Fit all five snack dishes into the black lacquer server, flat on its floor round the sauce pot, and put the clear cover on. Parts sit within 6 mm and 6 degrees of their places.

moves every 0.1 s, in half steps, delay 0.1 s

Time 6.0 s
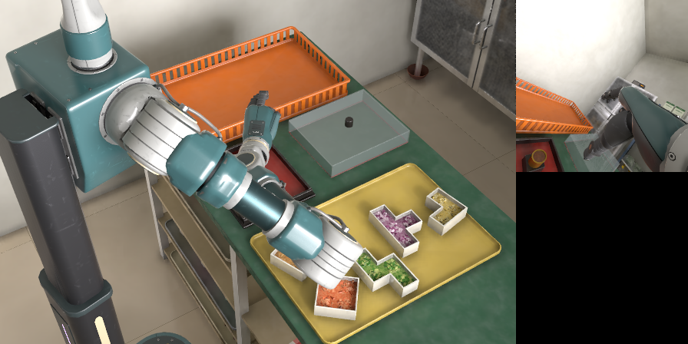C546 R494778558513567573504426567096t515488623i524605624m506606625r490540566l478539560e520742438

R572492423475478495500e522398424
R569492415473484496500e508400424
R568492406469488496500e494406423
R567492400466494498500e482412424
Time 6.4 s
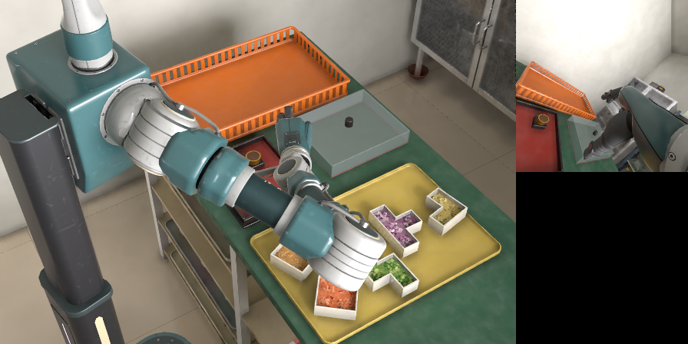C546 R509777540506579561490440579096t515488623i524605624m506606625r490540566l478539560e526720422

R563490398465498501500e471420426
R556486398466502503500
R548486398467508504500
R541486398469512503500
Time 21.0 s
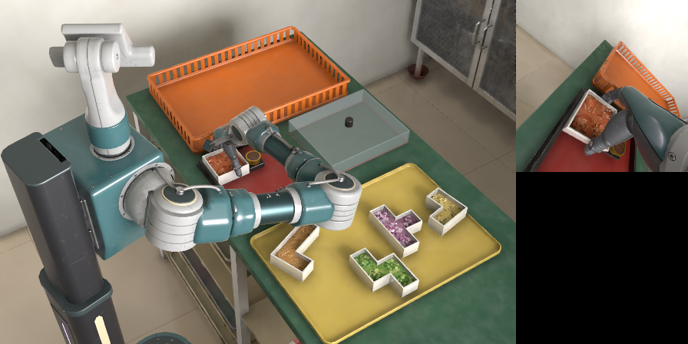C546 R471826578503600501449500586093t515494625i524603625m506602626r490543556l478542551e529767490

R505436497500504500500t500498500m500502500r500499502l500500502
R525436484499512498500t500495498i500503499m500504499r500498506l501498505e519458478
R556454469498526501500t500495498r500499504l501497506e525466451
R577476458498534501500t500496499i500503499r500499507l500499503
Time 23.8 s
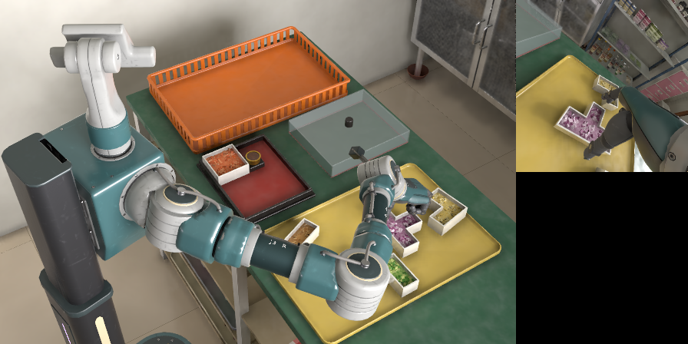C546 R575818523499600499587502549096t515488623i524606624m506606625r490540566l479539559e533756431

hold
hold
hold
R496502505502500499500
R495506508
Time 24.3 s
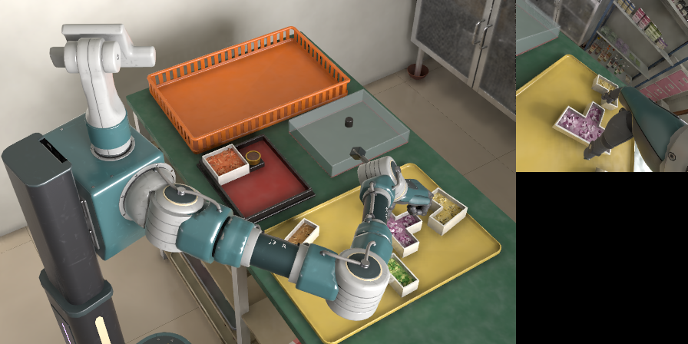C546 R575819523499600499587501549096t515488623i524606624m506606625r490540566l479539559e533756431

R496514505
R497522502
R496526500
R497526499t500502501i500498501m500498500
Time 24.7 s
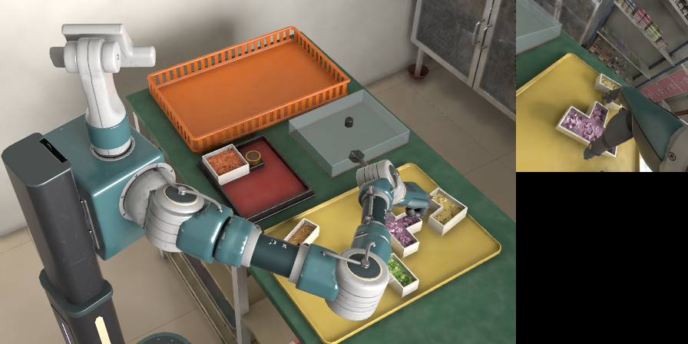C546 R574823524499600500587501549096t515488623i524606624m506606625r490540566l479539559e533757432

R497522499t500508502i500497501m500496500
R497514499t500502501i500498501m500498500
R498506501t500505500i500495500m500494500
R497504499t500504500i500501500m500489500
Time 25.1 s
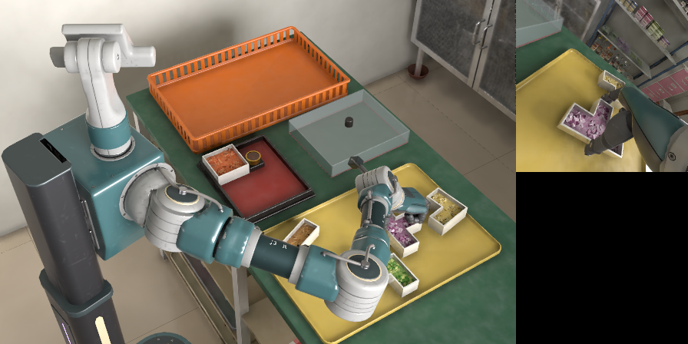C546 R574827524499600500587501549095t515493624i524603625m506603625r490540566l479539559e533759433

Rt500505500
Rm501500500
Rt500516502i500490502m500495500r500500499l500500499
Rt500532501i499483503m500487500r500500497l500500498
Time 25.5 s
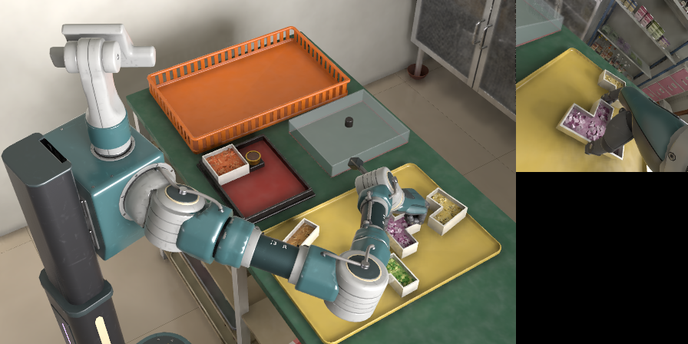C546 R574827523499600500587501549090t516495624i524603625m506598625r490540566l479539559e533759433

R498498501t501543498i499478502m500479499l501500497
Ri499480502r500500497
Rt503543497r500500497l501501497
hold
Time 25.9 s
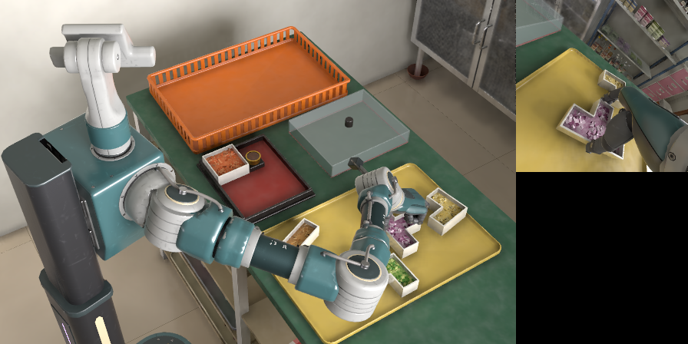C546 R574827524499600500587501549084t515497625i524597626m507597625r490540562l479539556e533759433

Rr500500497l500500498
Rm499480499r500501497l500500498
hold
hold
Rr500501498l500501498
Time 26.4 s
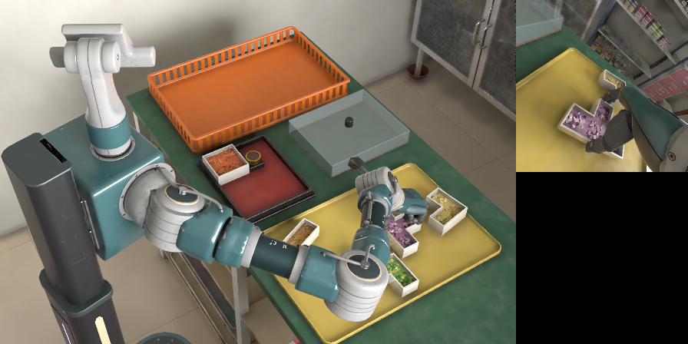C546 R575827524499600499587501549084t515498625i523598626m506597625r490541558l479540553e533759433

R498498501
hold
Rr500501499l500501499
R497490502
R496476500
R489458502502496499500
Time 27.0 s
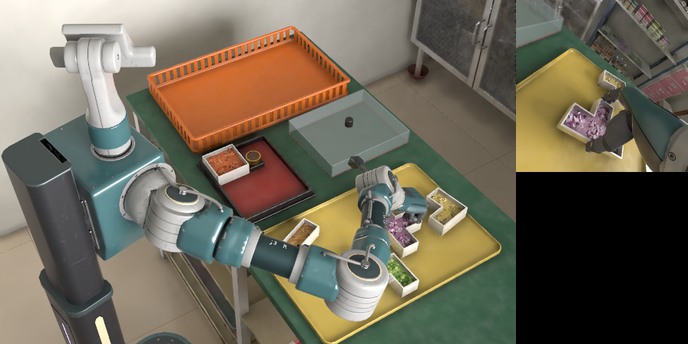C546 R574826524499600499587501549084t516498625i523598626m506597625r490542556l478541551e533759433

R477444505500490500500e500474486
R460444511500480500500
R443456518500470500500
R433472522500464500500
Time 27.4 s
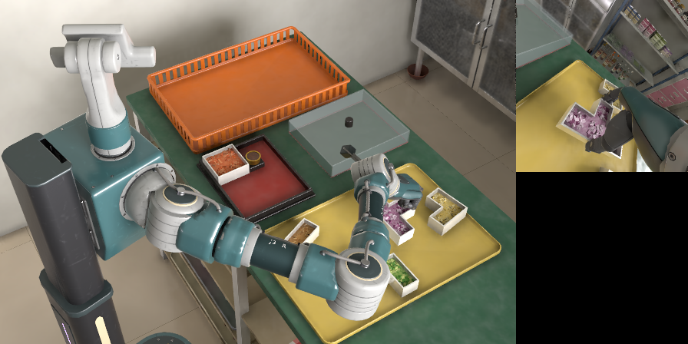C546 R569816526500600500581500558084t516498625i523598626m506597625r490543556l478541551e533755431

R430484524500464500500
R430490524500464500500
R429494522500464500500
R430496521500464500500
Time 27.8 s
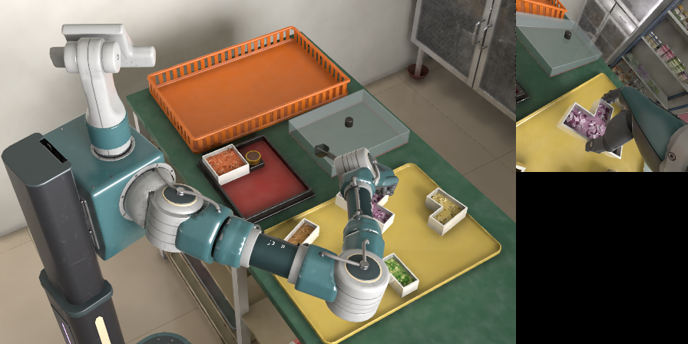C546 R554813531500600500563500578084t516498625i523598626m506597625r490543556l478541551e533754429

R430498521500462500500
R431498523500462500500e504496509
R430498524501464502500t501541497e505496511
R431498523501464502500e505498516
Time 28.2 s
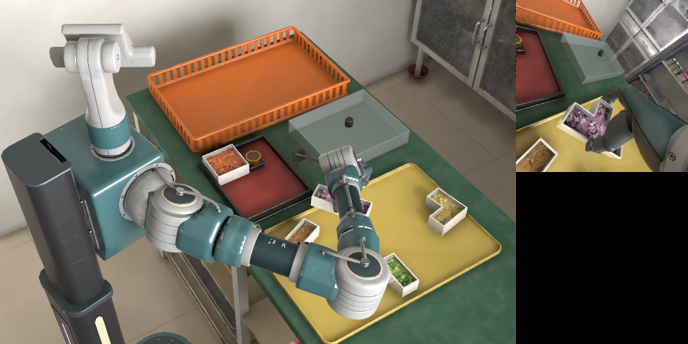C546 R539812535500600500539500592084t516498625i523598626m506597625r490543556l478541551e533754430

R430500521500464500500
R430498521502464499500
R430498521500464500500
R430498521500464500500
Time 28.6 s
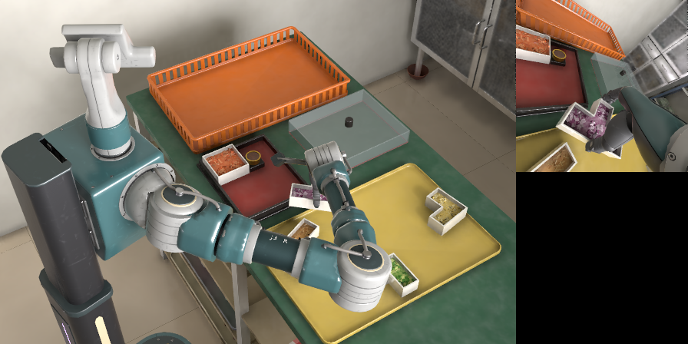C546 R525813540500600500512500599084t516498625i523598626m506597625r490543556l478541551e534754434

R431498523500464500500
R431500523500464500500
R431500523500464500500
R431502523501464502500
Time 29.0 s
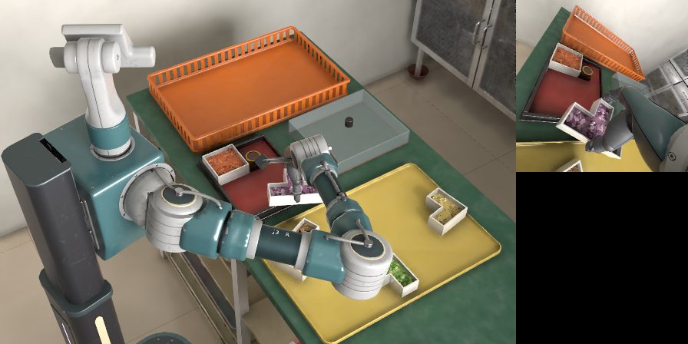C546 R510813545500600500485500599084t516498625i523598626m506597625r490543556l478541551e536756441

R431506523501464502500
R435510520500466500500e504506547
R440516517500470500500e501506547
R452520514500476500500t500541497i500483502
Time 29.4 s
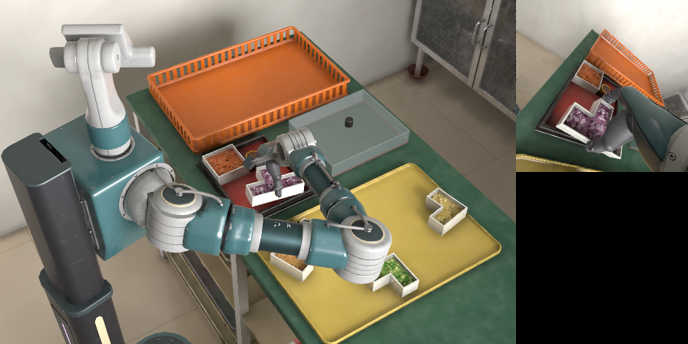C546 R496815550499600500460499591084t516498625i523598626m506597625r490543556l478541551e537758451

R469524508500484500500
R483520504500492500500
hold
hold
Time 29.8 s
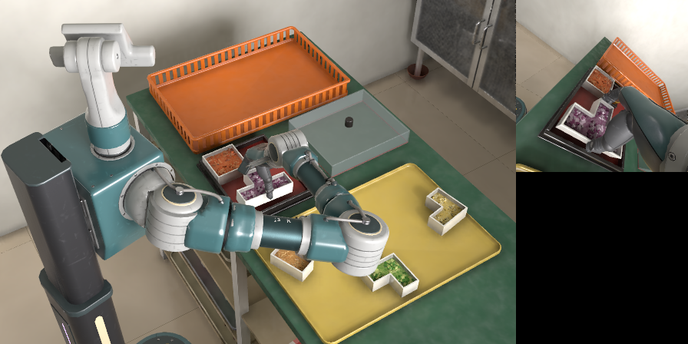C546 R491819551499600500450499587084t515498625i524598626m506598625r490543556l478541551e537760457

R498498501
hold
R496500500501500497500
R496504498502500492500
R496508498502500489500
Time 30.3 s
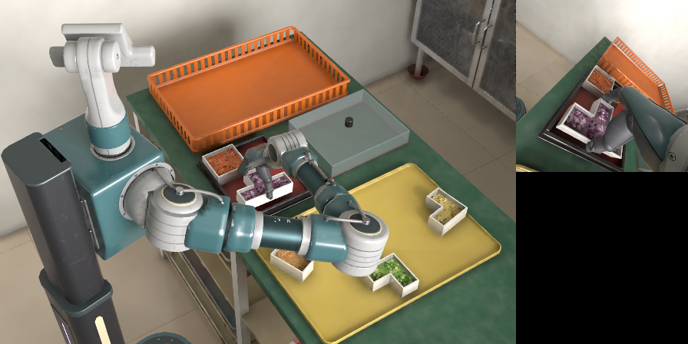C546 R491820552500600501450500587084t515498625i524598626m506598625r490543556l478541551e537760457

R497508499
R497508502
R498508501
R497508499
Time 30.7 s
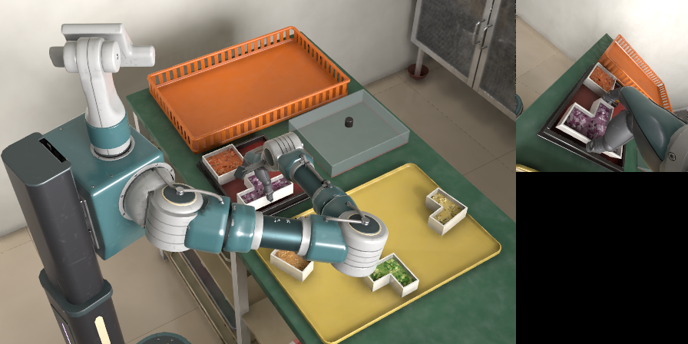C546 R491822552504600501450501587084t515498625i524598626m506598625r490543556l478541551e537761458

R497508499
R496506498
R497506495t502541498m499479499
R496506493
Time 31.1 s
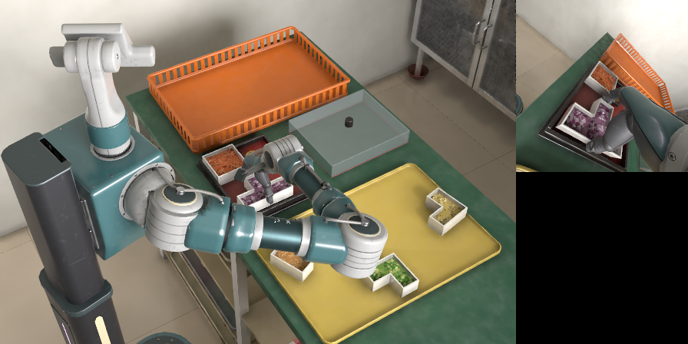C546 R491824551504600502450501587084t515498625i524598626m506598625r490543556l478541551e537762457

R496506493
R497506495
R498508497
R497508499
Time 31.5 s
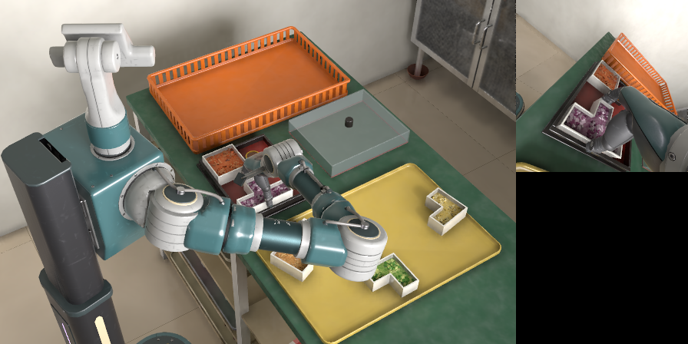C546 R491825550504600501450501587084t515498625i524598626m506598625r490543556l478541551e536763456

hold
R497498499t503541497
hold
hold
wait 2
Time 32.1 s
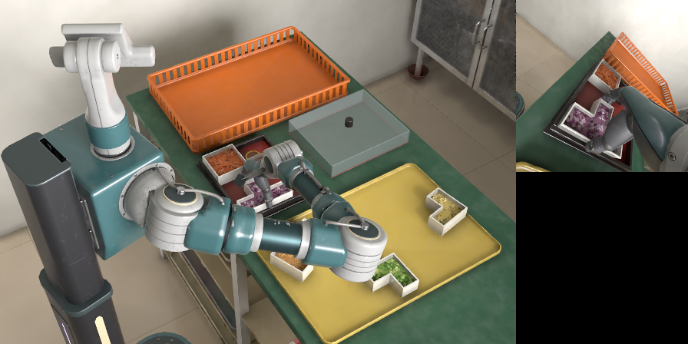C546 R491826550504600501450501587084t515498625i524598626m506598625r490543556l478541551e536763456

hold
R498500501t501531500i500487502m499484500
R498500501500498500500t500510501i500496501m500494500
Rt500499500i500501500m500501500
Ri500501500m500501500
Rt499499500i500501500m500502500
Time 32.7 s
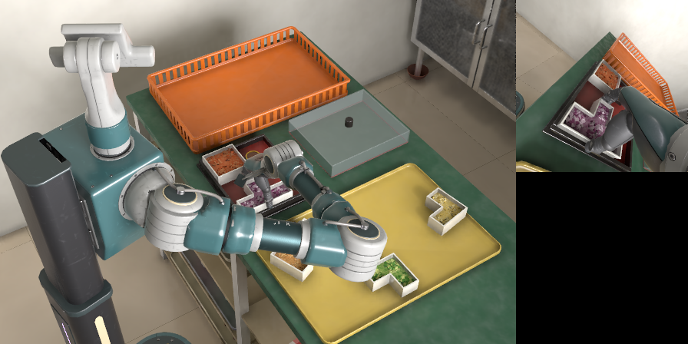C546 R491826550504600501450501586087t516497625i524600626m506598625r490543556l478541551e536763456

Rt500499500i500501500m500502500
Rt500497500i500503499m500504500
Rt500497500
Rm500502500
R497494499t500498500m500501500r500499502l500499503
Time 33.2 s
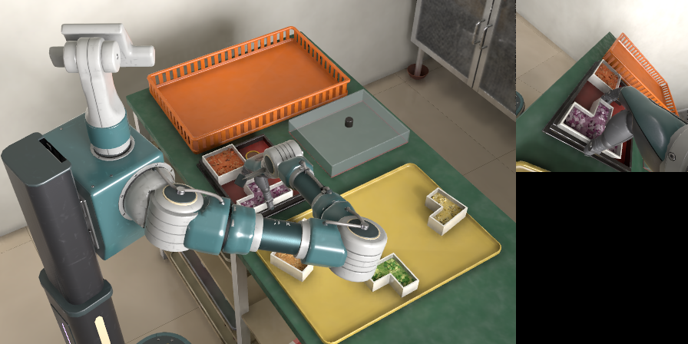C546 R491826550504600501450501586096t516492624i524603625m506603625r490543556l478541551e536763456

R497480499m500501500r500498506
R504466500500504500500t499498499l501498506
R527456494500512500500r500499503
R556456490500520500500t499497499i500502500m500502500r500500502l500500503
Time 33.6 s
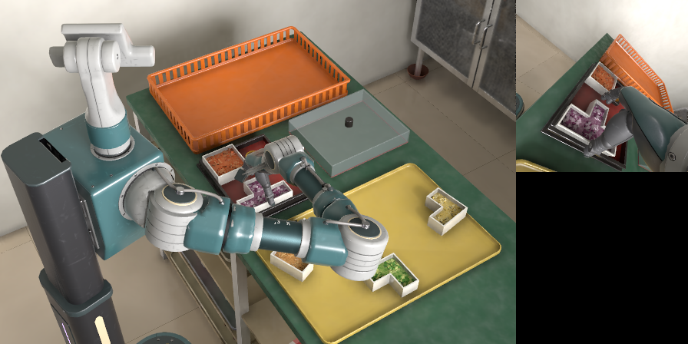C546 R492821550504600501452501587096t515491624i524604625m506604625r490541562l478540555e537762456

R582466488500530500500r500500502l500500502
R597480485498536501500m500502500l500500502
R603490484498538501500r500500502
R605496485500538500500r500500502
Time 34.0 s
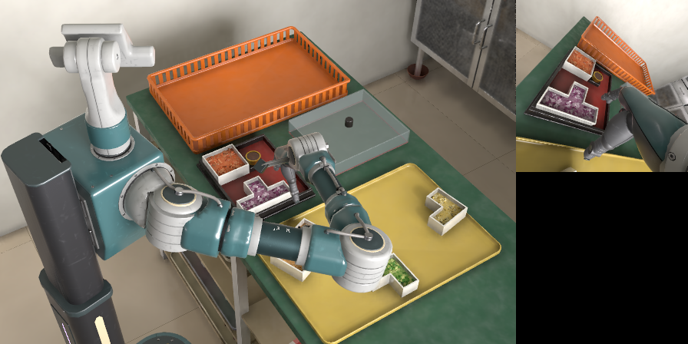C546 R511815547503600500473501596096t515488623i524604625m506606626r490540564l478539558e537757446

R605498485500538500500r500500502l501500501e496486467
R603498484500538500500
R605496483500538500500
R605496483500538500500
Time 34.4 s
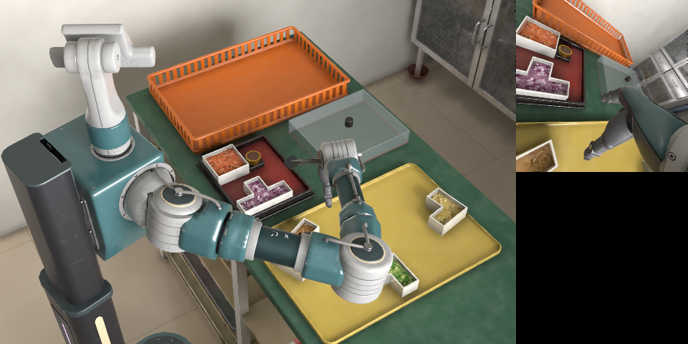C546 R534815543503600499501501600096t515488623i524604625m506606626r490540566l479539559e536754439

R605498485500538500500
R605498485502538499500
R605496485502538499500
R603496484500538500500e503494508
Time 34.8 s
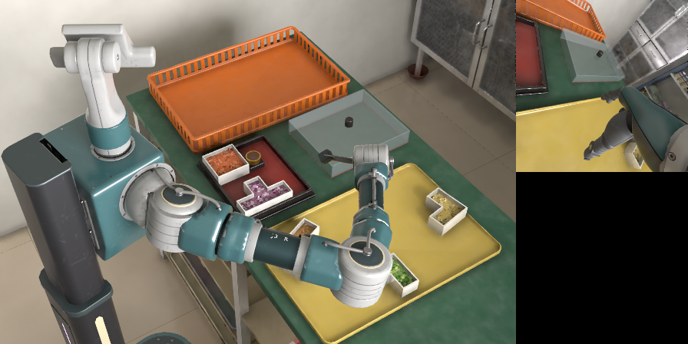C546 R558814539502600499530501595096t515488623i524604625m506606626r490540566l479539559e535754436

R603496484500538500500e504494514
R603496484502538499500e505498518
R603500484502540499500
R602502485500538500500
